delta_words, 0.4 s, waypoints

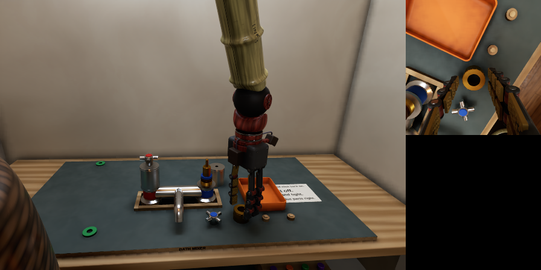R 114 389 549, 0 100 1, 56 0 -83, 54. Base. Camera 448, 1 34 94, 100 -3 0

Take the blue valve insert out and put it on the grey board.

R left 32 up 127 away 26 ccw 4 close 16 B500500500
